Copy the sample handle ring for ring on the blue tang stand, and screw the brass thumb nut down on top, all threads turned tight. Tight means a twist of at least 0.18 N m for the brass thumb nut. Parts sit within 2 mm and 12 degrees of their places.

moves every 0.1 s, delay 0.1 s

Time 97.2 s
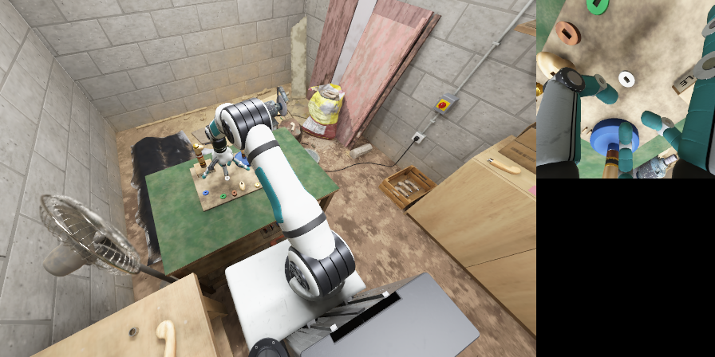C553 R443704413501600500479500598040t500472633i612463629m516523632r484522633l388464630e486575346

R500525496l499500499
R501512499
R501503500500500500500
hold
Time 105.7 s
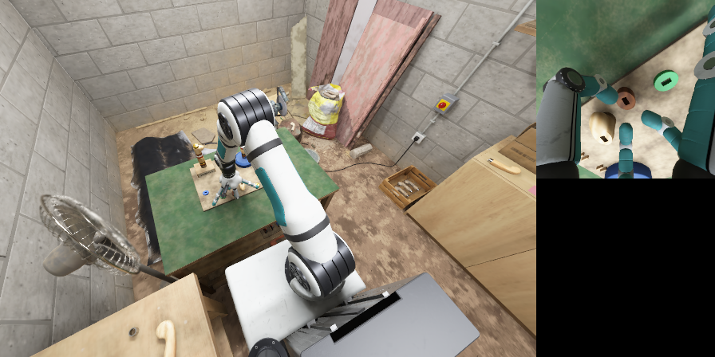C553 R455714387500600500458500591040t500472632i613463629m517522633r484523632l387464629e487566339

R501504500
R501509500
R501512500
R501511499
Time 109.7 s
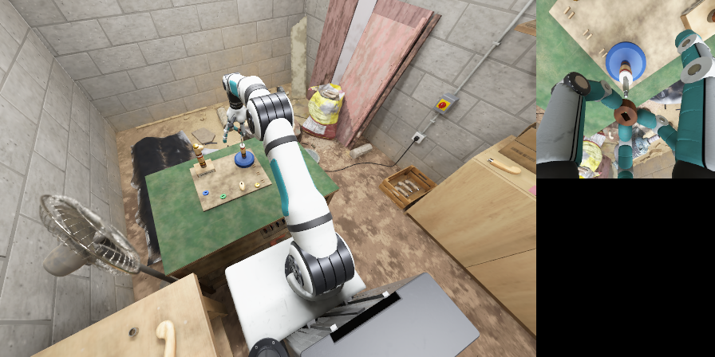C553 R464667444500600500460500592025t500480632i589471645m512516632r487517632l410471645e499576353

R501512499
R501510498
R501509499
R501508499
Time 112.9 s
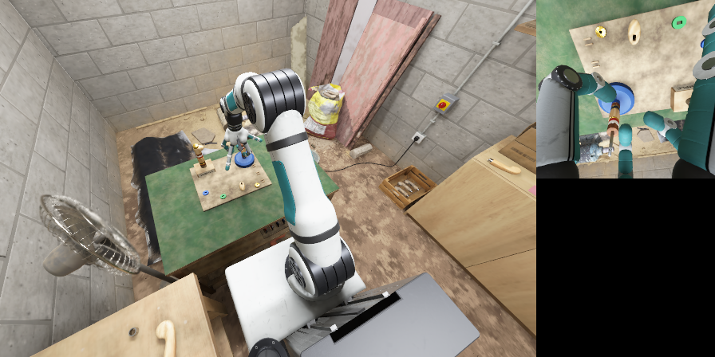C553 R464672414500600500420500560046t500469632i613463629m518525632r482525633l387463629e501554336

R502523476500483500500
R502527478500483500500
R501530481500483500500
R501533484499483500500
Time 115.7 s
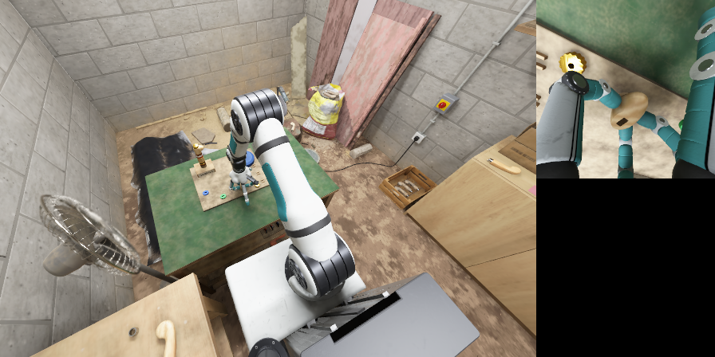C553 R464716396500600500400500501026t500478631i607465634m512517632r488516632l393465634e492569345

R501480503i494502504l506502504
R501467510t500504498i494502504l506502504
R501459518i495502504r501496498l505502503
R501456526i494502504l506502504
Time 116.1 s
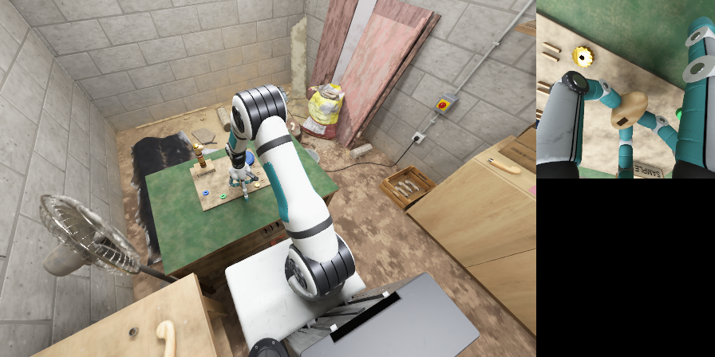C553 R464708398500600500400500501026t500478632i599468640m512517632r488517632l400468640e494565343

R501458529i496501502m499495498
R500459531i500500499m499496498l504501502
R500460532500499500500i500500499l502500501
R501461534i497501501
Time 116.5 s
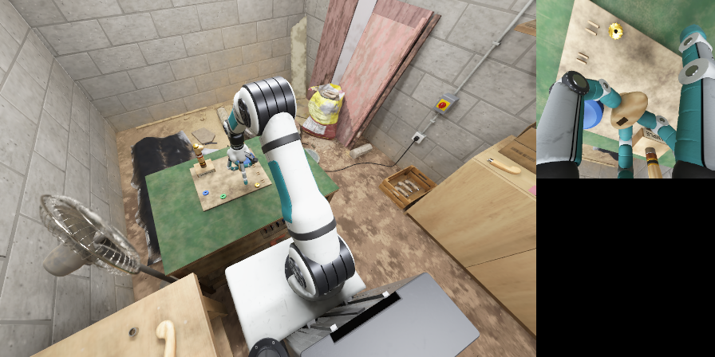C553 R464690411500600500400500501026t500478632i594469643m512517632r488516632l406470643e498560341

R501462535i495502503l501500500
R500464535i495502503
R500465536
R501467537m499495497l502501501
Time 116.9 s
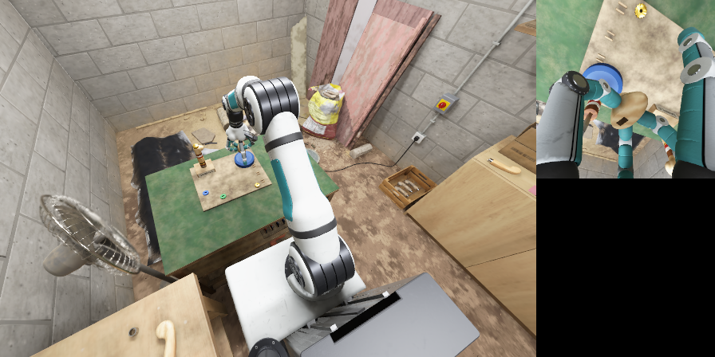C553 R464673426500600500400500500026t500478632i591470644m512517632r488516632l408470644e500562343

R501471535
R501482528t500505497l503501501
R501492519m499494497r502495498
R501498509t500506496r502495497
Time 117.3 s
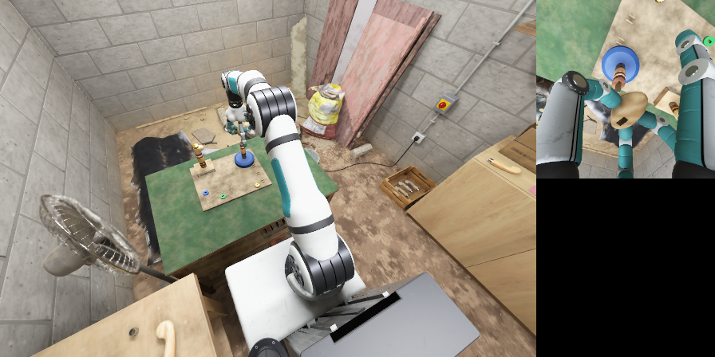C553 R464661441500600500400500500026t500478632i590471645m512517632r488516632l410471645e500570349

Rt500505497i499500500r501496498
Rt500504498m499495498
hold
R500500499500499500500
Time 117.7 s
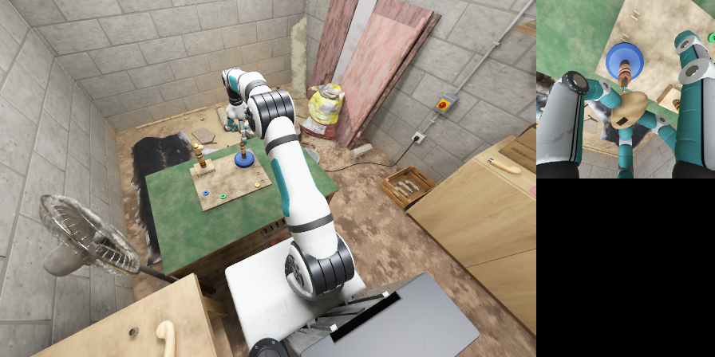C553 R464661443500600500400500500026t500478632i589471645m512517632r488516632l411471645e500573351

R500502500500497500500r500497498
R500504499500495500500
R500506499500494500500
R500509499500494500500
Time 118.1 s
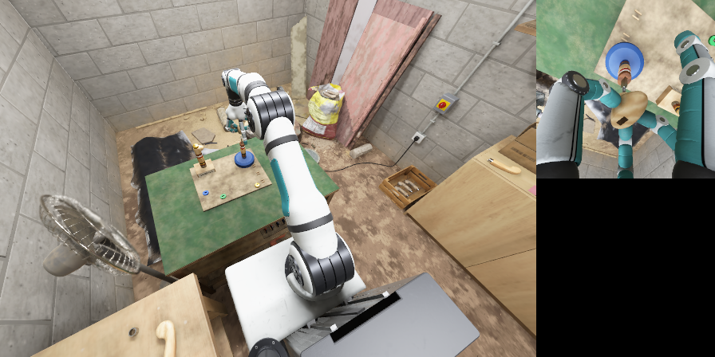C553 R464662444500600500400500496026t500478632i589471645m512516633r488516632l411471645e499574351

R501511499500496500500
R501512499
R501510499
R501508499
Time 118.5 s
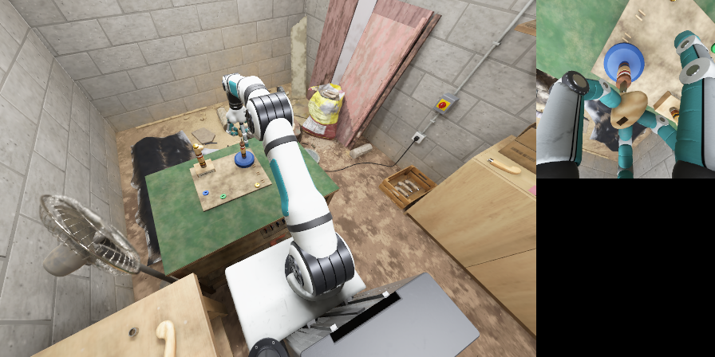C553 R463667444500600500400500490026t500478632i589471645m512516633r488516632l411471645e499576352

R501507499
R501508499
R501509500
R501510500
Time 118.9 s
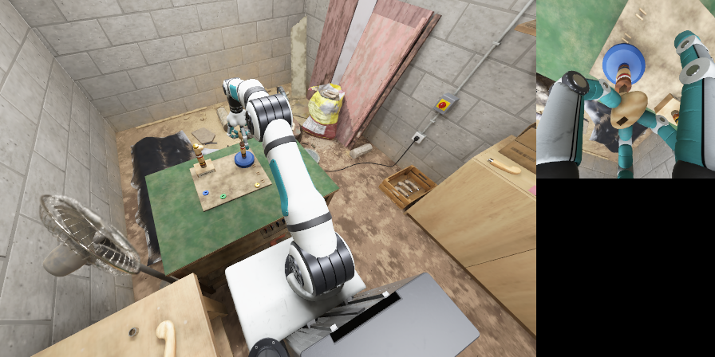C553 R463671443500600500400500490026t500478632i589471645m512516633r488516632l411471645e499577353

R501512499
R501515499t500504498m500496498r500497499
R501515499t500501499m500499499r500499500
R501512499t500499500m500501500r500501500
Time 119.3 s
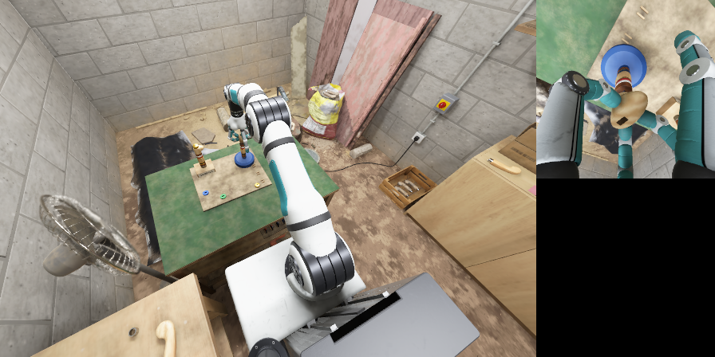C553 R463677444500600500400500490026t500478632i589471645m513516633r488516632l411471645e498580354

R501506499
Rt500499500m501501500r499501500
Rt500499500r499501500
Rt500497500m503503500r498503500
Rt500494500i508497496m504505500r496505500l492497496
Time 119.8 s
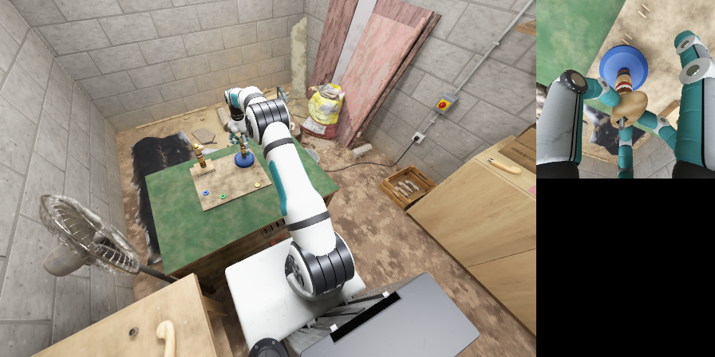C553 R463681443500600500400500490029t500476633i589471645m513518633r487517633l411471645e498581355

Rt500496500i515495491l484495491
Rt500499500i518494489m502503500l484495491
Rt500498502i512496492m502503502r498504502l491497494
Rt500485511i501500500m509513511r491513511l502501501
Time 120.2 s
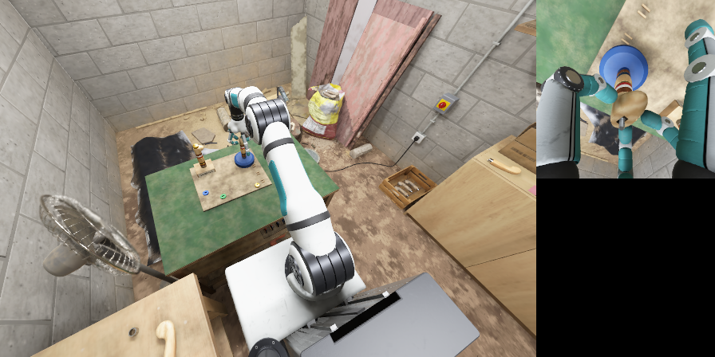C553 R463681443500600500400500490040t500471633i601467638m517522633r484522633l398467638e498581355

Rt500463516i488504507m522531516r478531516l512504507
Rt500453513i481506511m531543512r468543512l516505509
Rt500456504i483506509m528538503r472539504l514505508
Rt500471498r483524498
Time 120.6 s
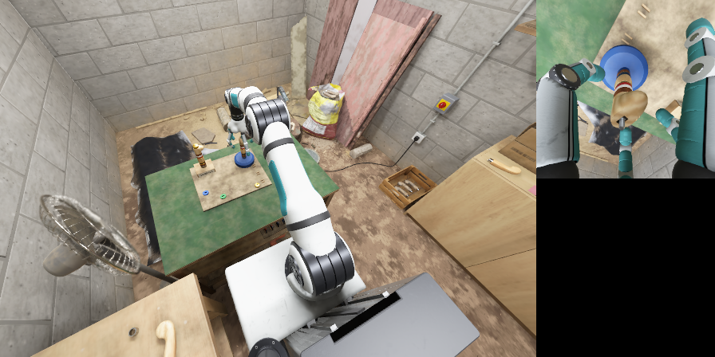C553 R463681443500600500400500490106t500439649i596469642m536549649r464549649l405469642e498581355

Rt500486497m507510497
hold
Rr499501499l501500500
R501497499t500504500i496501500m498498500r501498500l504501500
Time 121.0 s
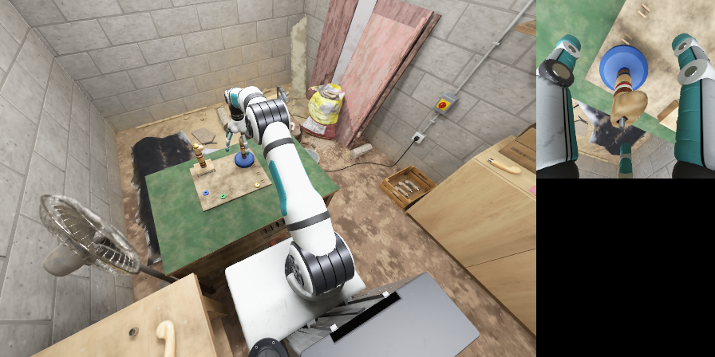C553 R463681443500600500400500490158t500410647i586472647m553572647r448572647l414472647e498581355

R501493499t500508500i493502500m496495500r504495500l507502500
R502488499t500511500i491503500m494492500r506492500l509503500
R502483498500499500500t500510499i490503499m494491499r506492499l510503499
R504482493500498500500t500508499i490503499m494491499r506492499l510503499
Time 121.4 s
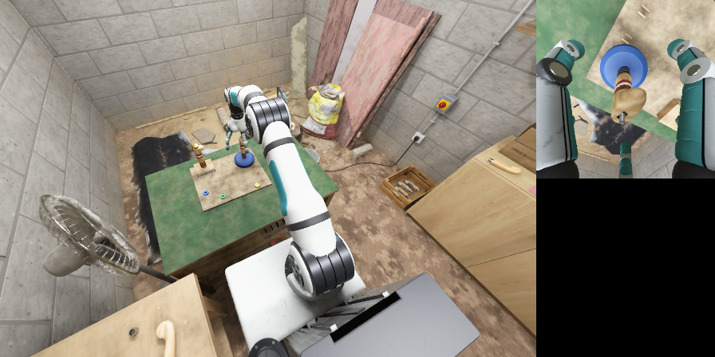C553 R463678443500600500400500490149t500418647i579474647m549567647r451567647l421474647e498580354

R507483486500495500500t500506500i490503500m494491500r506492500l510503500
R509485482500493500500t500505500i490503500m494492500r506491500l510503500
R510488481500492500500t500505500i489504500m493491500r506491500l510503500
R509491482500491500500t500506500i489504500m493491500r506491500l511503500
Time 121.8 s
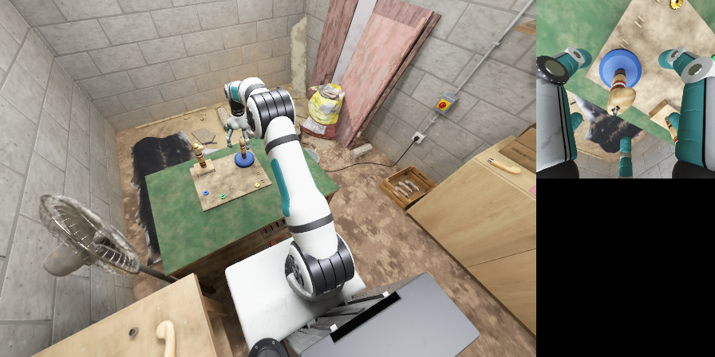C553 R465671439500600500401500484126t500427647i567478646m541556647r459557647l433478647e500571350

R509493482500491500500t500507500i489504500m493490500r507491500l511504500
R509494482500491500500t500508500i489504500m493490500r507490500l511504500
R509496482499491500500t500509500i488504500m493490500r507490500l511504500
R509497483499491500500t500509500i488503500m493490500r507491500l511504500
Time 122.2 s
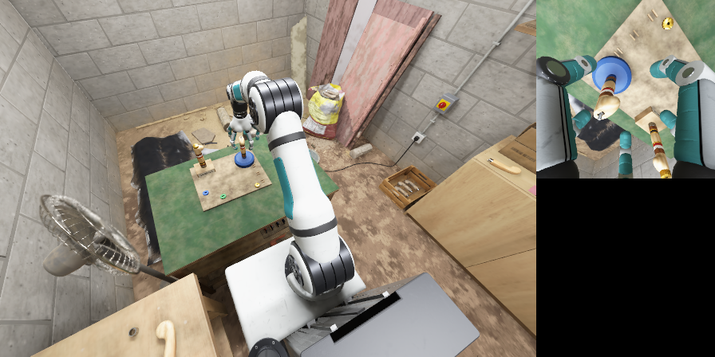C553 R469668431500600501405500470103t500435647i554483646m533545647r466547647l446482647e502562344

R509499484500491500500t500509500i489503500m493490500r507491500l511504500
R508499484500491500500t500509500i489503500m493490500r507490500l512504500
R508500484500491500500t500510500i489504500m493490500r507490500l512504500
R508502484500491500500t500510500i489504500m493491500r507490500l512503500
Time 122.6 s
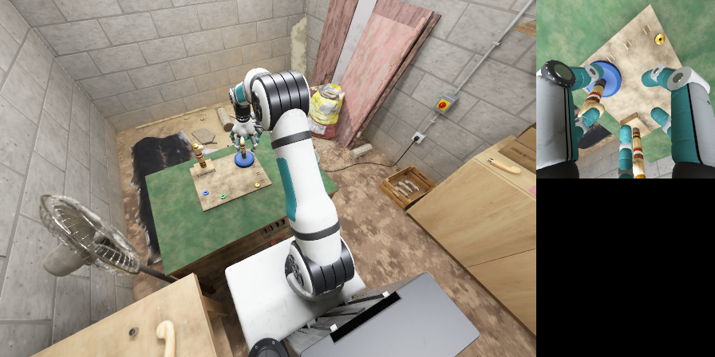C553 R472668424500600500410500457077t500447647i541486646m525534647r474536647l459487647e504556340

R508503485500491500500t500511500i489504500m493491500r507490500l512503500
R508504485499490500500t500511500i490503500m496494500r507491500l508502500
R508504486500490500500t500511500i495502500m497496500r503495500l506502500
R507506486500491500500t500511500i496501500m497497500r503496500l504502500
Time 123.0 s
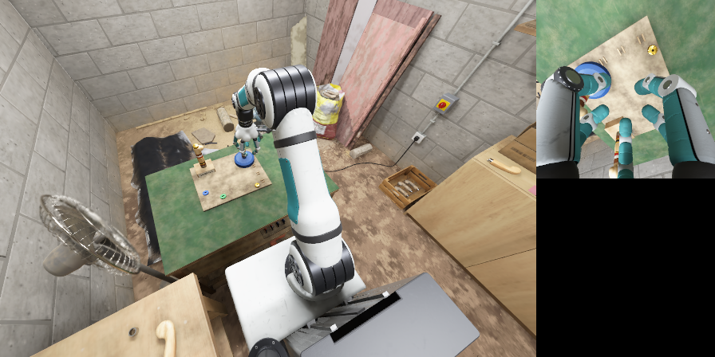C553 R475669417500600500417500444051t500460647i529491647m518524647r482524647l472490647e506553336

R507507487500491500500t500511500
R507508488500491500500t500502499i494502498m497495498r504495498l506502498
R506508488500491500500t500501500i499500500m500499500r501499500l501500500
R506509488500491500500t500502500
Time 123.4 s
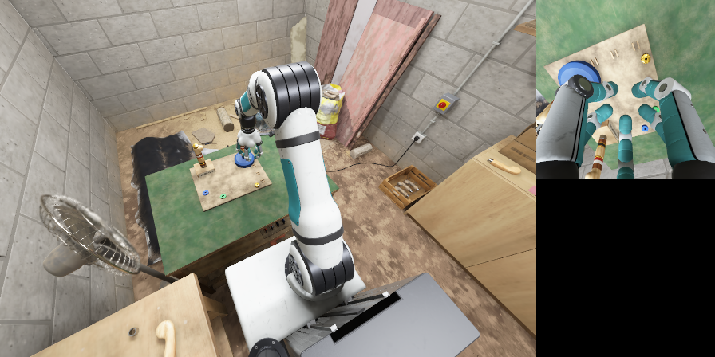C553 R478673412500600500426500433036t500472647i524492646m515521647r485520647l476492647e507551334

R506510489500491500500t500503499i498501499m498498499r501498499l502501499
R506511490500491500500t500507497i491503496m494492496r505493496l508503496
R505512491500491500500t500502500i501500500m500501500r499501500l499500500
R505513491500491500500t500501500i499500499m499499499r501499499l501500499
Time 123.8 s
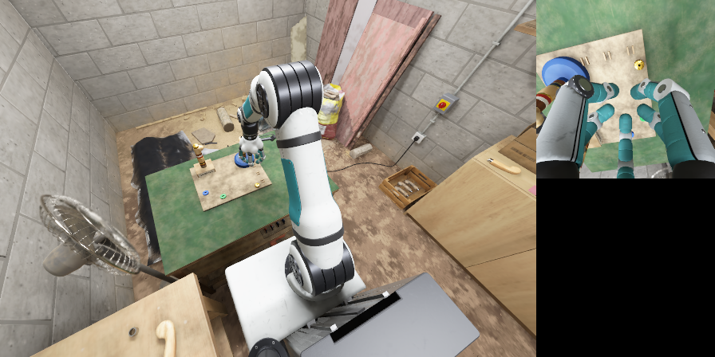C553 R480678407500600500436500423030t500474645i521493645m513518645r487517645l479493645e507550334

R504513492500491500500t500503499i496501498m497496498r503496498l505501498
R504513492500491500500t500499501i503499501m502503501r498503501l497499501
R504514493500491500500i504499502m503504502r497504502
R504515494500491500500t500498502
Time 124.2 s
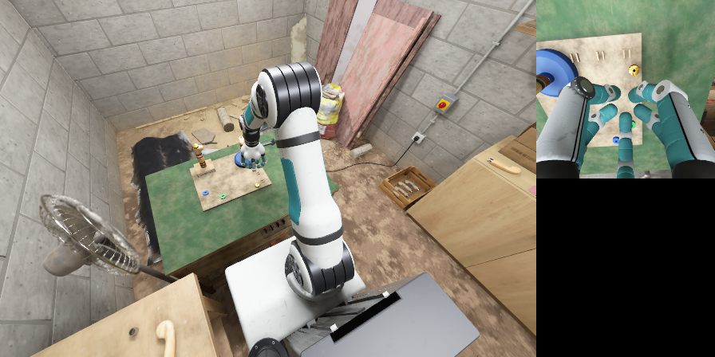C553 R481684404500600500447500415024t500477645i518494644m511515644r489515644l482494644e507551335

R504516494500491500500
R503516494500491500500
R503516495500491500500
R503517496500491500500
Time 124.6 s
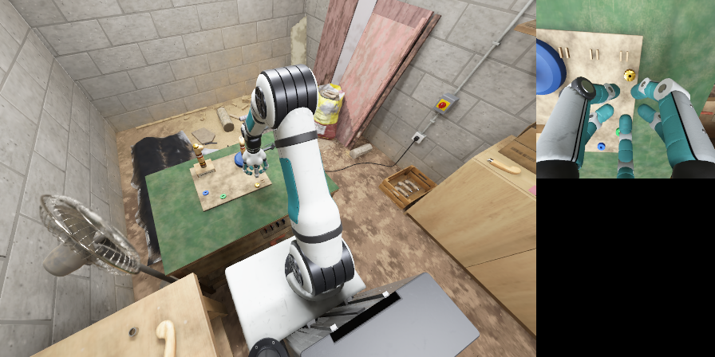C553 R483691402500600500459500409034t500475647i523492646m515520646r485520647l477492646e506553337

R502518497500491501500
R502519497500491501500
R502520497501491500500
R502519497501492500500
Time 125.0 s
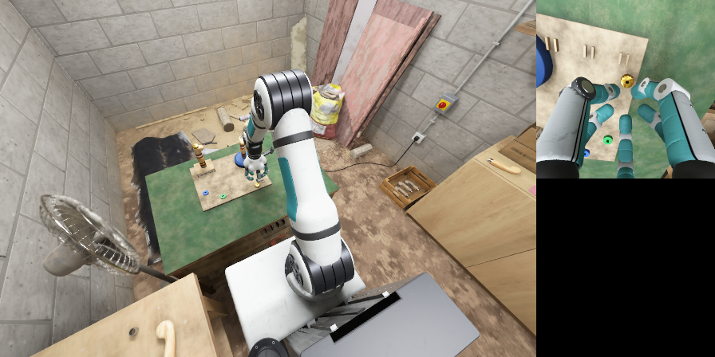C553 R483700400500600500473499404034t500475647i524492646m515520646r485520647l477492646e505557341

R501517498500494500500
R501514499500496500500
R501512499
R501509499
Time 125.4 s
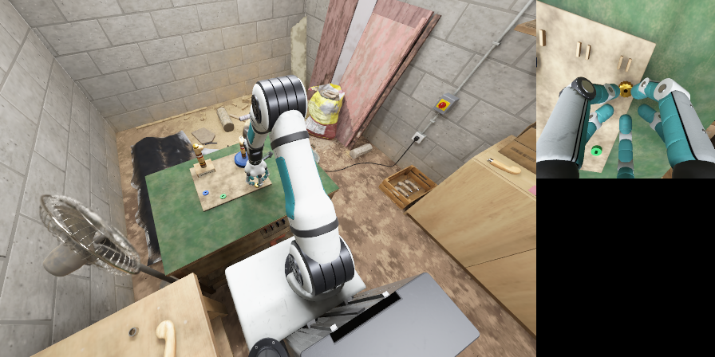C553 R483708400500600500482500402034t500475647i524492646m515520646r485520647l477492646e504562344

hold
hold
hold
R501504500
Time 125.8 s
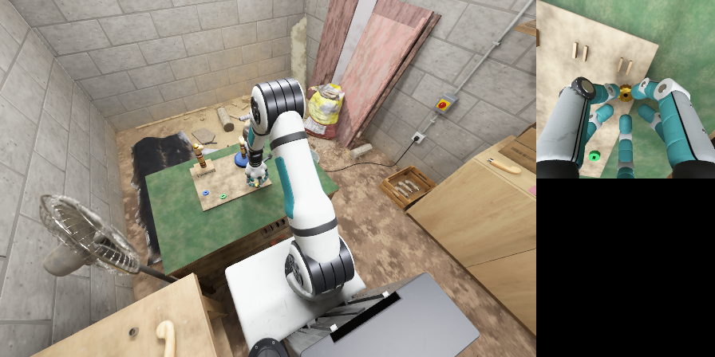C553 R483710400500600500482500402034t500475647i524492646m515520646r485520647l477492646e503563345

R502510500
R502512500
R501511500t500502500i499500500m500499500r501499500l501500500
R501509499t500505500i496501500m497496500r503496500l504501500
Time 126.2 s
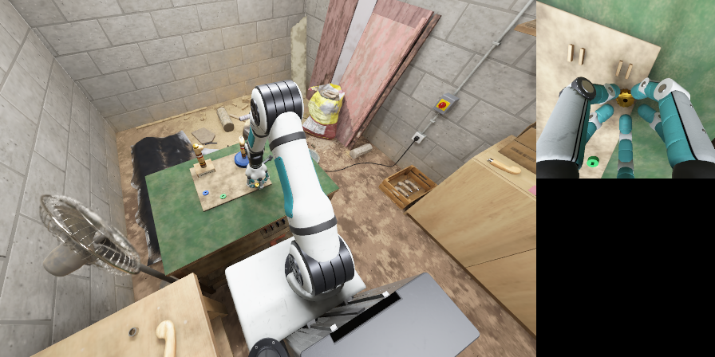C553 R484714400500600500482500402034t500475647i524492646m515520646r485520647l477492646e503566347

R501506499t500505500i493502500m495493500l507502500
Rt500505500i496501500m497496500r503496500l504501500
Rt500505500i496501500m497496500r503496500l504501500
Rt500505500i496501500m500499500r503496500l499500500
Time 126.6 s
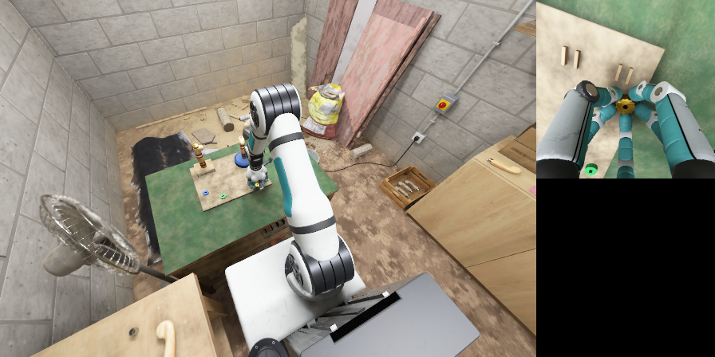C553 R484717400500600500482500402024t500480647i519494646m512516647r488517647l481494647e502568349

Rt500503498i496502498m497495497r503496497l505502498
R501500499t500506495i490503494m493490493r506491493l511504494
Rt500508494i489504493m491489492r508489492l513505493
Rm492490494r507490494
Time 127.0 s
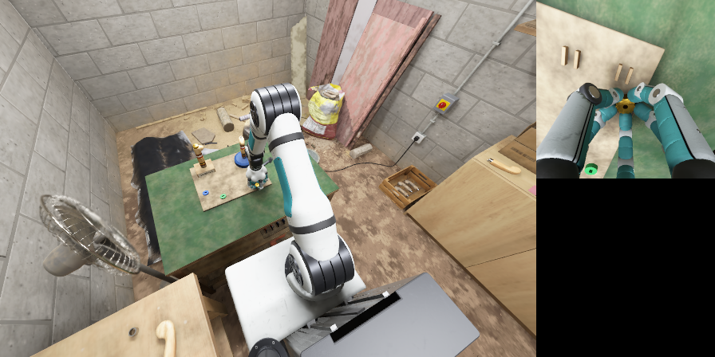C553 R484717400500600500482500402021t500482646i517494646m511515646r489515646l482494646e502568349

Rt500507496l511504494
R500494500
R500484501t500507497
R499471504
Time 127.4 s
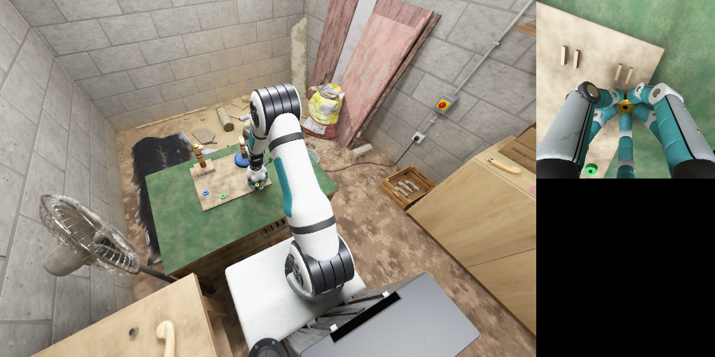C553 R484716400500600500482500402020t500482645i516494645m510514646r489515646l482494646e502567348

R497459509
R494453515
R491453521t500508496m492490493r507490493l512504493
R489455525t500507497i491504495m493490494r506490494l511504494
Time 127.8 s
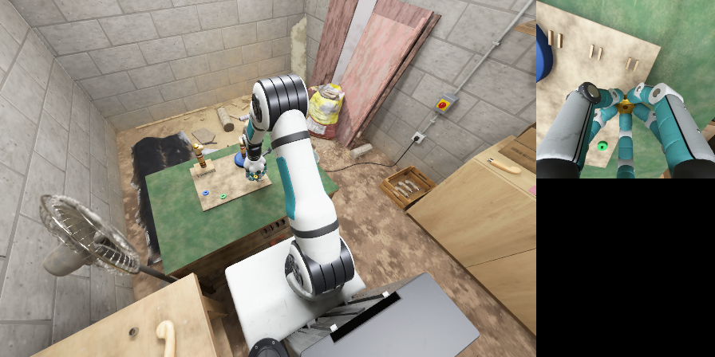C553 R482700404500600500482500402020t500482646i516494645m510514646r489515646l482494646e504559342

R488458529t500507496
R487460531
R486463533
R485465535
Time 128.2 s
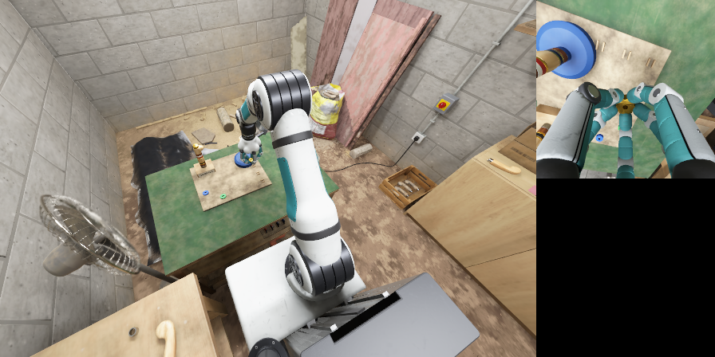C553 R476682416500600500482500402019t500482646i516494645m510514646r489515646l483494646e504557340

R484467537
R484469538
R483473538i490505494m492489493r507490493l512505493
R485481533
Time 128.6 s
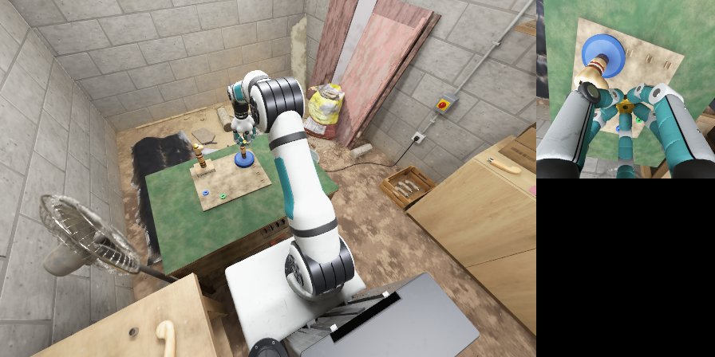C553 R469667433500600500482500402020t500482646i516494645m510514646r489515646l483494646e502563345

R490493524
R495499515500491501500t500509496i488505493m491488492r507488493l513505493
R498500506500475501500t500507496i490504494m492489493r506490494l512505494
R500499500501473500500
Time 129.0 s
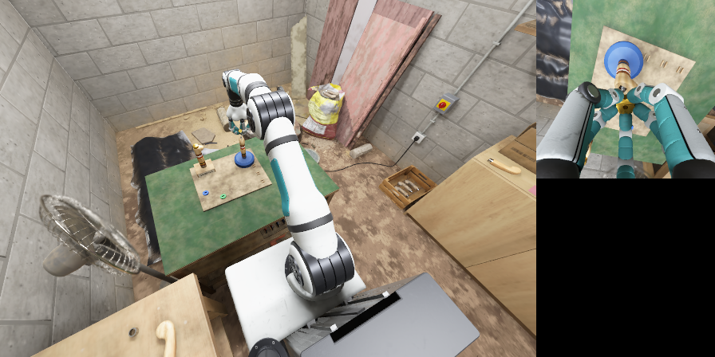C553 R464663444500600499488499401019t500482646i517494645m510514646r489515646l483494646e500575352

R501499498501485500500t500509495i488505493m491488491r508489492l513506492
Rt500510495i486506492m490486490r509487491l515506491
Rt500509496i488505493m492488492r508489493l514506492
Rt500507497i491504495m493490494r505491495l511505494
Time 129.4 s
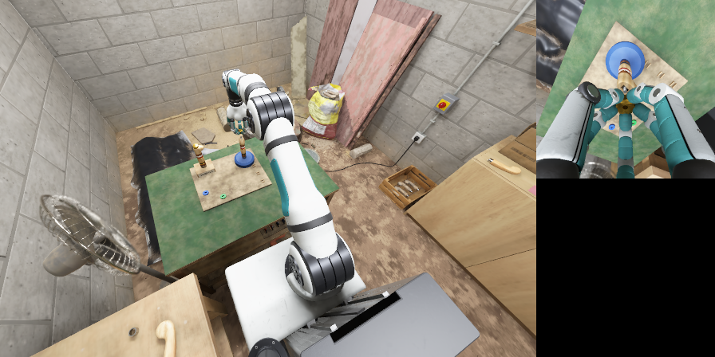C553 R464663444500600500513500401019t500482645i516494645m510514646r489514646l483494646e499575352

R501502500
R501508499
R501512499499500500500
R501512499
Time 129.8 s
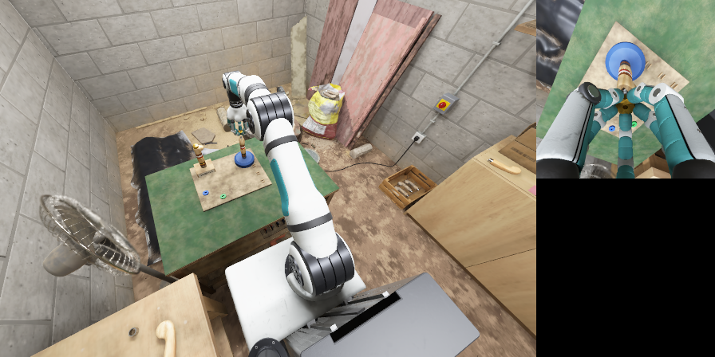C553 R464666444500600500513500401020t500482646i517494645m510514646r489515646l483494646e499575352

R501510499
R502508499
R501505499
hold
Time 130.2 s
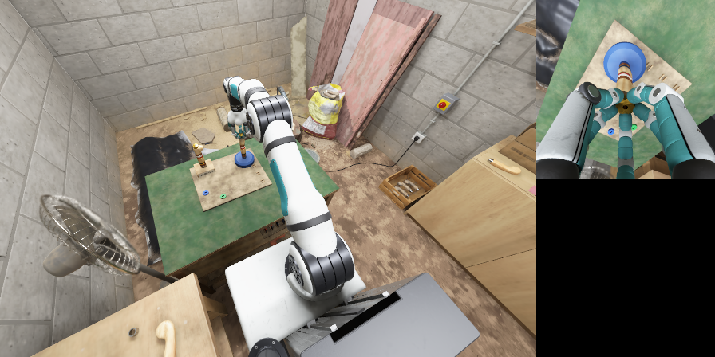C553 R464670444500600499513499401020t500482646i516494645m510514646r489515646l483494646e499578353

R501499499
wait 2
R501500499t500506497i492504496m494491494r505492495l510504495
Ri493504496m494492495r504492496l509504495
R501501499501500500500t500505497r504493496
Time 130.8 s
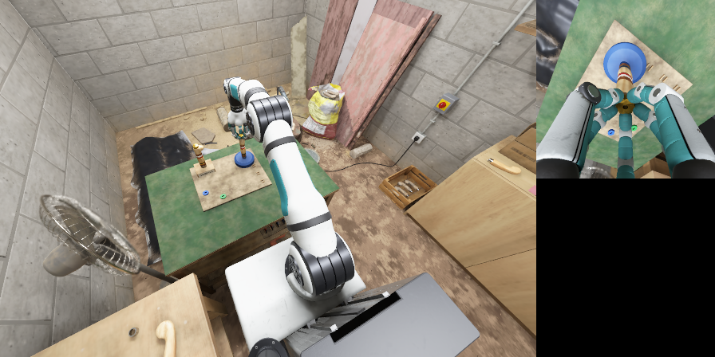C553 R464671444500600499513499401020t500482646i517494646m510514646r489515646l483494646e499578354

R501501499501503500500m495492495
R501500499501522500500t500504498i494503497l508503496
R501500499500542500500m495493496r503494497
R501500499500550500500
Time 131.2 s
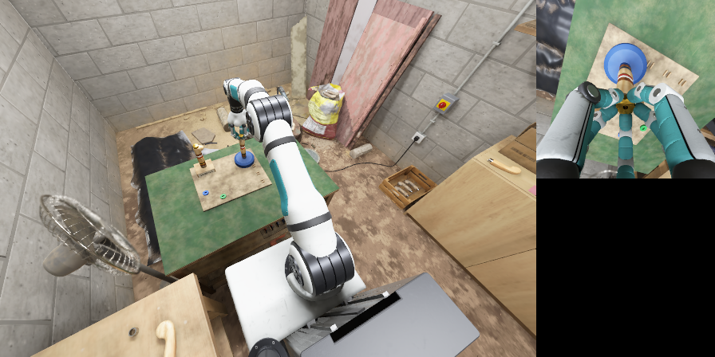C553 R464671444500600500490500401020t500482646i517494646m511514646r489515646l483494646e499578353

R501500499500552500500t500506497i492505496m493492495r504492496l510504495
R501500499500552500500t500507497i491505495m492490494r505491495l511504494
R501500499500552500500
R501500499500552500500
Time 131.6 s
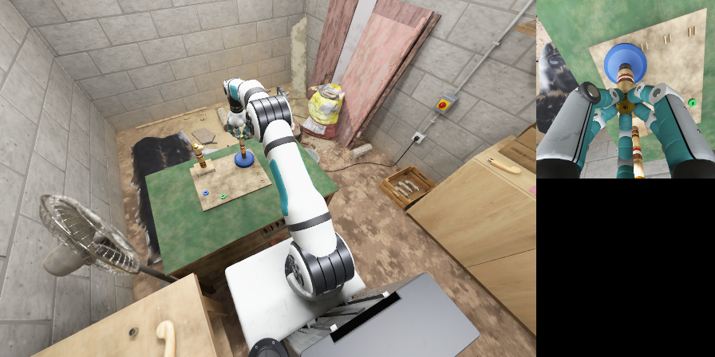C553 R464671444500600500423500437020t500482646i517494646m511514646r489515646l483494646e499578353

R501500500500552500500
R501500500500552500500
R501500499500552500500
R501500499500552500500
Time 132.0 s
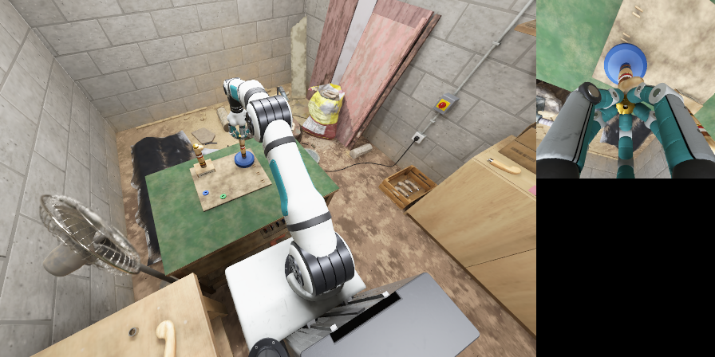C553 R464671445500600500401500511020t500482646i517494646m511514646r489515646l483494646e499578354

R502500500500552500500
R502500500501553500500
R501500499501553500500
R501500499500552500500
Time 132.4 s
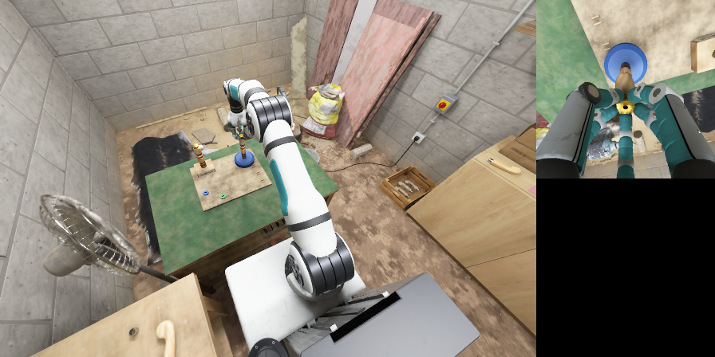C553 R464671445500600500438500579020t500482646i517494646m511514646r489515646l483494646e499578354

R502500500500552500500
R502500500500552500500
R502500499500552500500
R502500499500552500500
